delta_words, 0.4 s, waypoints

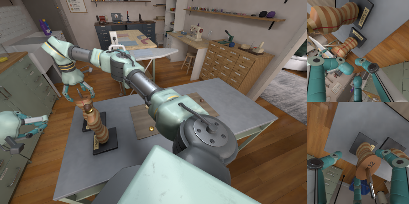R -385 386 483, -1 100 3, 31 3 -95, 93, tips 0 -51 147, 50 26 147, -49 26 147. L -419 354 255, 10 77 63, -12 64 -76, 9, tips 0 0 147, 17 -9 108, -16 -10 108. Base. Head -59 42. Camera 597, 0 67 74, 100 0 0

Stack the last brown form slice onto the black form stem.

R right 0 open 21t500487500i507506500m493506500 L right 0 tipaway 0 open 1t500500500i500500500m500500500 B500500500
